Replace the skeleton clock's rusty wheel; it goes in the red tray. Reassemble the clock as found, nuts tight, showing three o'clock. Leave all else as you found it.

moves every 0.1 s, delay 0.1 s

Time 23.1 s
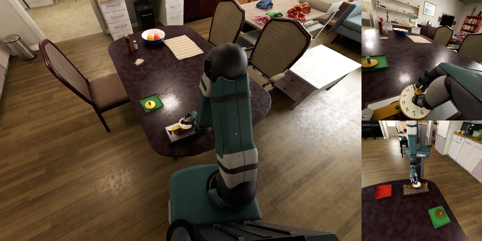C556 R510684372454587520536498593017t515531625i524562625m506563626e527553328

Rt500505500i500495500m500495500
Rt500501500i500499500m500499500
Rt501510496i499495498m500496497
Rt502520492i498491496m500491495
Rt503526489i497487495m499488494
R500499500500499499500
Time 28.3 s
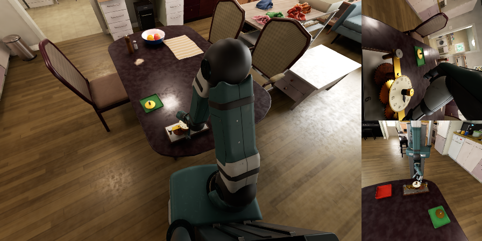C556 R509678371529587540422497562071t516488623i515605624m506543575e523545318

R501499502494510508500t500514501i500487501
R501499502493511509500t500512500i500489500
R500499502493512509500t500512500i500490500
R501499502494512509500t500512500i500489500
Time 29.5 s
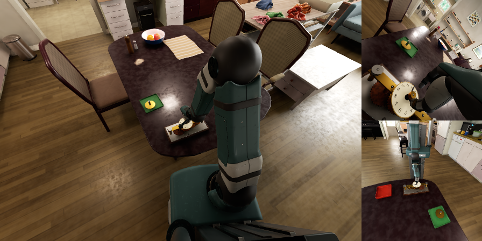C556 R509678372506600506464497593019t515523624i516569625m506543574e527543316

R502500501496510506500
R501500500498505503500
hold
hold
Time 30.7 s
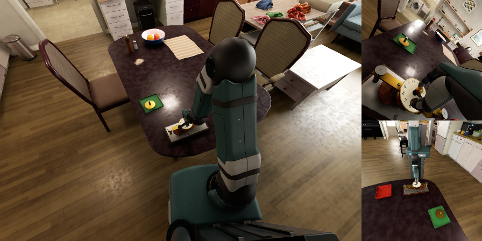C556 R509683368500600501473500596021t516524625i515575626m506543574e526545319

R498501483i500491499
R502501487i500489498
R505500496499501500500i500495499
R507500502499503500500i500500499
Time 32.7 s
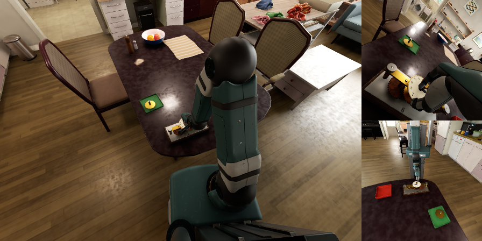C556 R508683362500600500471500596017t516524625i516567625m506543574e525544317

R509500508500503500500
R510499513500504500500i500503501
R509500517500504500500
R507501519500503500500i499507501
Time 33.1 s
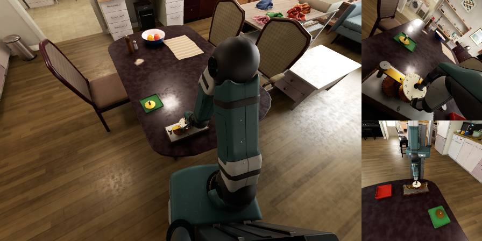C556 R512682366500600500476500597014t516524625i516562624m506543574e527544318

R503500518500502500500i498512502
R499500514i498516503
R495501506500499500500i498513502
R493500498500498500500i500501500
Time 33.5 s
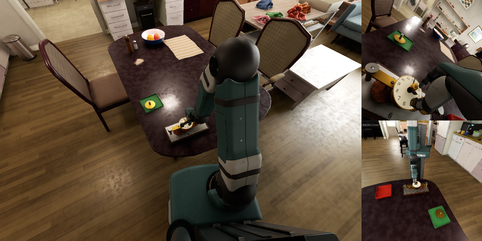C556 R513683371500600500478500598019t516524625i515572626m506543574e529545319

R492500491500497500500i500497500
R491500487500496500500i501495499
R491500484500496500500
R493500482500497500500i501493499
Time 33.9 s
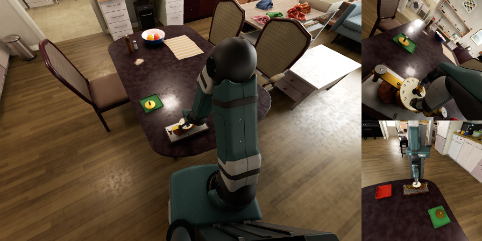C556 R509683368500600500473500596021t516524625i514577626m506543574e527545319

R497500483i501489499
R501500486i500487499
R505500495499501500500i500494499
R508500502499502500500i499500500
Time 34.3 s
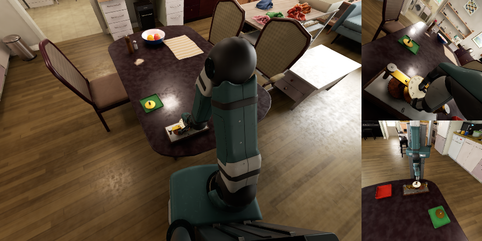C556 R508683362500600500471500596017t516524625i515567625m506543574e525544317

R509500509500503500500i500503500
R510500513500504500500
R509500516500504500500
R507500519500503500500i498508502
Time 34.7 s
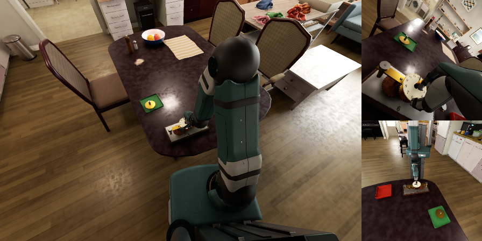C556 R512682366500600500476500597014t516524625i517562624m506543574e527544318

R503500518i498512503
R499500514i498516503
R495501505500499500500i499511501
R493500498500498500500i500500499
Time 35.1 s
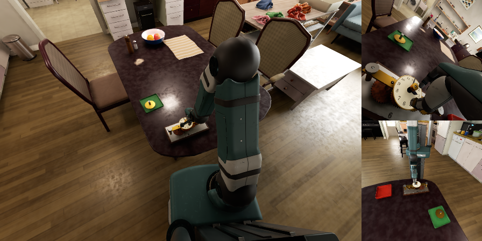C556 R513682371500600500478500597019t516524625i515572626m506543574e529545319

R492500492500497500500i500496500
R491500487500496500500i500495500
R491500484500496500500i500497500
R493500482500497500500i501493499
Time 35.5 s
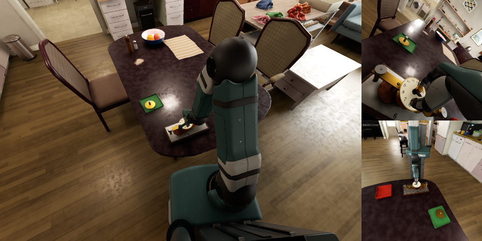C556 R509682368500600500473500596021t516524625i514577626m506543574e527545318

R497500483i502489499
R502500486i501487498
R506500495500501500500
R507501502500502500500i499500500
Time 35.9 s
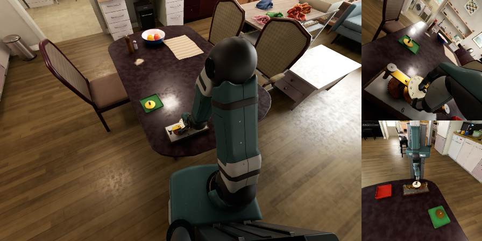C556 R508682362500600500471500596017t516524625i516567625m506543574e525544317

R509500508500503500500i500503501
R510500513500504500500
R509500517500504500500
R507500519500503500500i498507501
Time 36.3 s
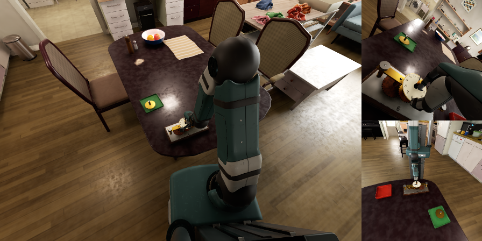C556 R512682366500600500476500597014t516524625i517561624m506543574e527544318

R503500518500502500500i498512502
R499501514i497516503
R495501506500499500500i498512501
R493499500500498500500i500501500
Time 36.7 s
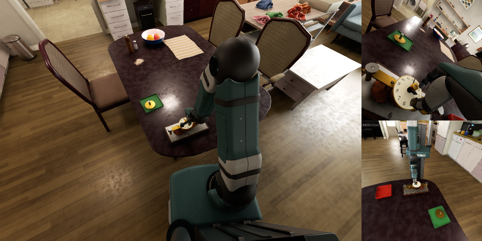C556 R513683371500600500478500597019t516524625i515572626m506543574e529545319

R492499501500498500500i501497500
R491501505500498500500i501496500
R494501504i500497500
R497500501
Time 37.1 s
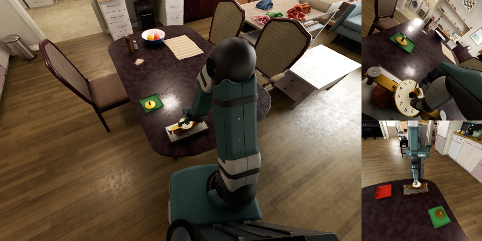C556 R509683373500600500475500597018t516524625i515571626m506543574e527546320

hold
R500500500
R500500499
R500500490500499500500
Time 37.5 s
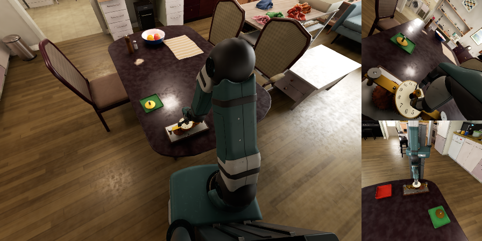C556 R509683373500600500475500597018t516524625i515570626m506543574e527546320

R500499481500498500500
R498499479500498500500
R496500481500498500500
R498501483500498500500i501490498
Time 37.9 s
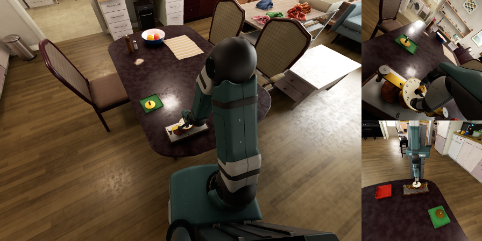C556 R508682366500600500472500596022t516524625i515578627m506543574e526545318

R502501487i501488498
R505500495499501500500i500494499
R507500502499502500500i499500500
R509500509500503500500
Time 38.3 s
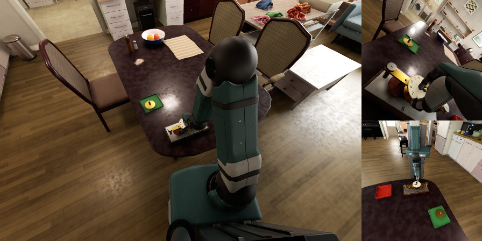C556 R509682362500600500472500596017t516524625i515567625m506543574e526544317

R511500513500504500500
R510500516500504500500i500503501
R507500519500503500500i499507502
R503500518i499511502
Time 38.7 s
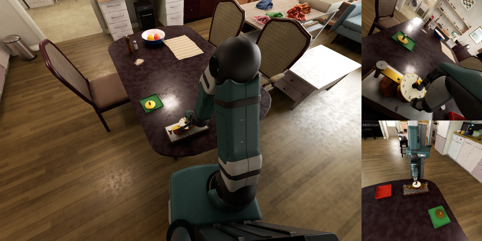C556 R513682367500600500477500597013t516524625i516560623m506543574e528544319

R499501514i498515503
R495501505500499500500i499509501
R493499498500498500500i500501500
R491499492500497500500i500497500
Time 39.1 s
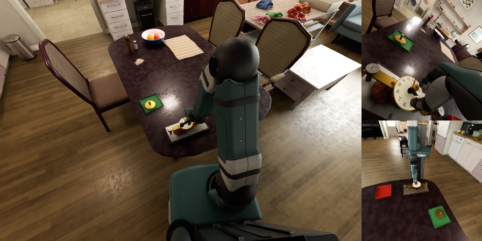C556 R512682371500600500477500597020t516524625i515573626m506543574e528545319

R490500487500497500500
R491500484500497500500i500497500
R494500481500497500500i501493499
R497501483i501489498
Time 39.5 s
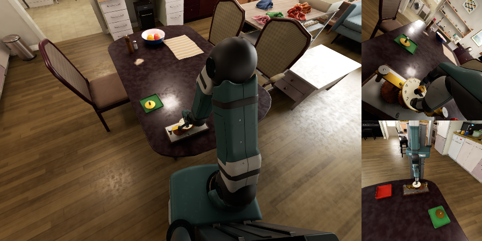C556 R508682366500600500472500596023t516524625i514579627m506543574e526545318

R501501487i501486498
R505500495500501500500i500494499
R508500502500502500500i500501500
R509500508500503500500
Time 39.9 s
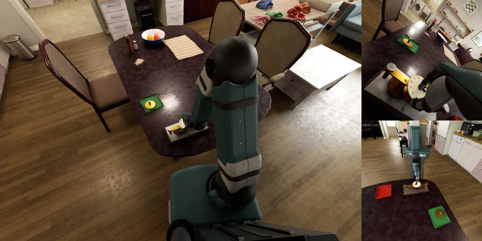C556 R509682362500600500472500596016t516524625i515566625m506543574e526544317

R510500513500504500500
R509500517500504500500
R507500518500503500500i498508502
R504500517i498512503
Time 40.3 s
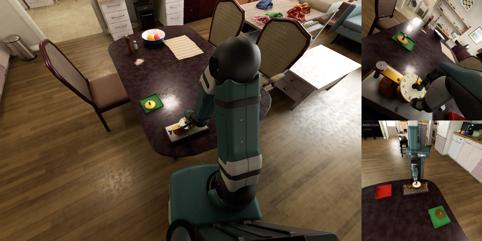C556 R513682367500600500477500597012t516524625i517559623m506543574e528544319

R499500514i498516504
R495501507500499500500i499512502
R493500498500498500500i500501500
R492500491500497500500i500496499
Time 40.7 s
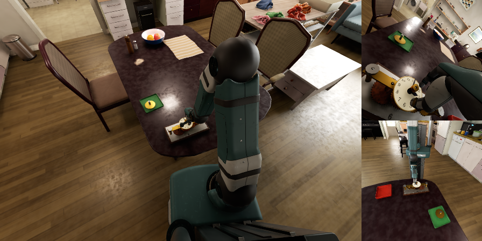C556 R512682371500600500477500597020t516524625i515574627m506543574e528545319

R490500487500496500500
R491500484500496500500
R494500482500497500500i501493499
R497500483i502489499
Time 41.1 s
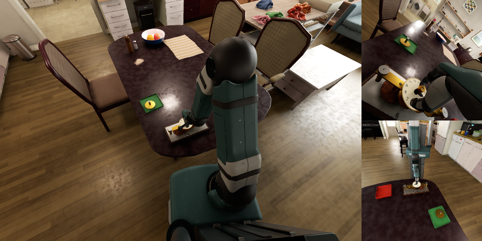C556 R508682366500600501472499596023t516524625i514579626m506543574e526545318

R501500486i501486498
R505500494499501500500
R508500502499502500500i499500500
R509500509500503500500i500503501
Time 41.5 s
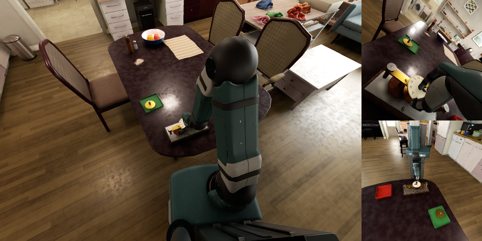C556 R509682362500600500472500596016t516524625i516566625m506543574e526544317

R510500513500504500500
R509500516500504500500
R507501518500503500500i498508501
R504501518i498512502
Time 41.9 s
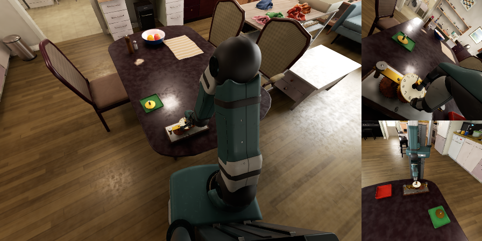C556 R513682367500600500477500597012t516524625i517559623m506543574e528544318

R499500514i497517503
R495501506500499500500i498513502
R493500498500498500500i500501500
R492499492500497500500i501496500
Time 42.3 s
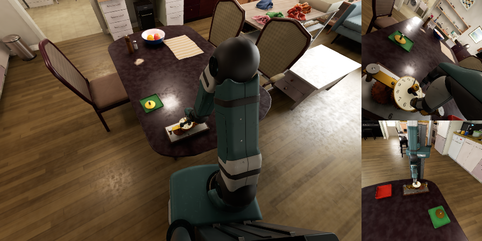C556 R512682371500600500477500597020t516524625i514574626m506543574e528545319

R490500487500496500500i501495499
R491500484500496500500
R494500482500497500500i501493499
R497500483i501489499
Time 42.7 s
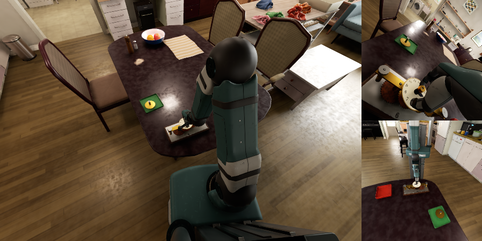C556 R508682366500600500472500596022t516524625i515578626m506543574e526544317

R501500486i500487498
R505500495500501500500i500494499
R508501502500502500500i499500500
R509500508500504500500i500503501
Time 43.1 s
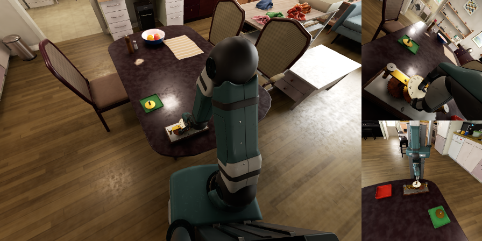C556 R509682362500600501472500596016t516524625i515566625m506543574e526544317

R510500513500504500500
R509500517500504500500
R507500519i498507501
R503500518500502500500i498512502
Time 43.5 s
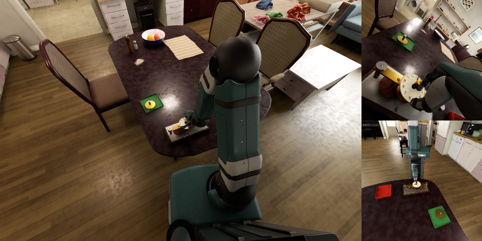C556 R513682367500600500477500597012t516524625i517559623m506543574e528544318

R499501513i498515503
R496501505500499500500i499506501
R493500498500497500500i500499500
R491499492500497500500
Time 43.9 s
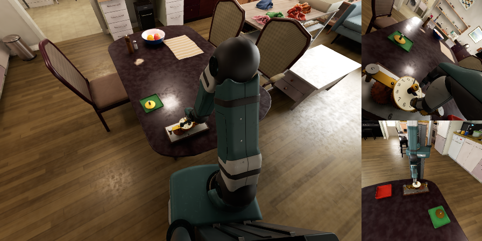C556 R512682371500600500477500597019t516524625i515573626m506543574e528545319

R490499487500497500500i500497499
R491500483500496500500
R494501481500497500500i501494499
R498501483500498500500i501490499
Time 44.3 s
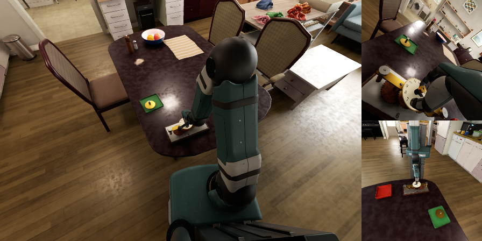C556 R508682366500600501472500596022t516524625i515577626m506543574e526544317

R502500489i500491499
R505500496499501500500i500498500
R507500502499503500500i500501500
R510500508500503500500
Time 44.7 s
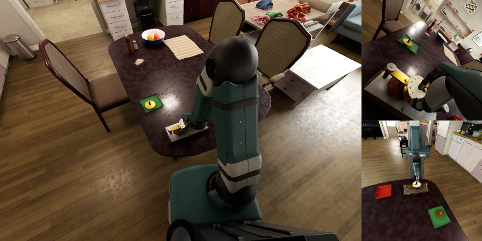C556 R509682362500600500472500596017t516524625i515567625m506543574e526544317

R510500513500504500500
R509500516500504500500
R507500518500503500500i499507502
R503500518i498511502
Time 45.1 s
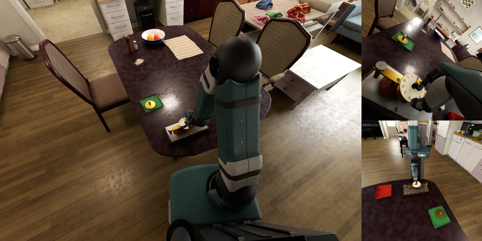C556 R513682367500600500477500597013t516524625i516560623m506543574e528544318

R498501514i498513502
R491501508500498500500i499504500
R487500504500496500500i500499500
R490500502i500497500
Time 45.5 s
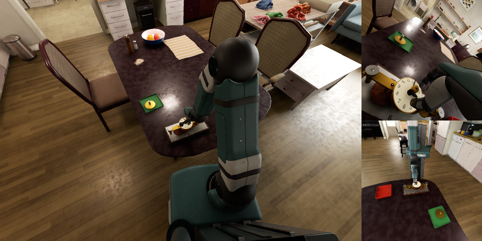C556 R511682372500600500476500597019t516524625i515572626m506543574e528545319

hold
R499500500
hold
Rt499506500i500494500
hold
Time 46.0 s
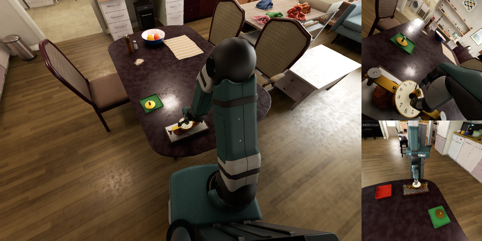C556 R509682373500600500475500597018t516524625i515570626m506543574e527546320

Rt500506500i501493500
Rt500505500i501493500
Rt500505500i500493500
Rt500505500i500493500
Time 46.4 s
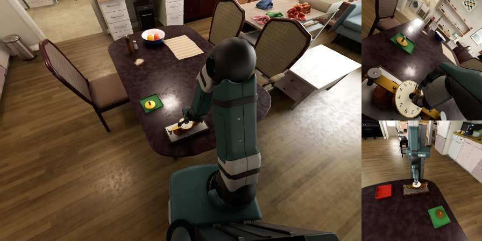C556 R509682372500600500475500597007t515531625i516562626m506543574e527546320

Rt500503499i500496499
Rt500507498i501493497m500500498
Rt501511496i502489495m500500497
Ri502489496m500500497
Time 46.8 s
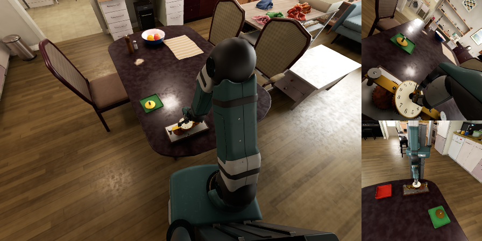C556 R509682372500600500475500597005t515532625i516560626m506544573e527546319

Rm500500497
R500497500m500500497
R500495500m500500497
Rm500500497
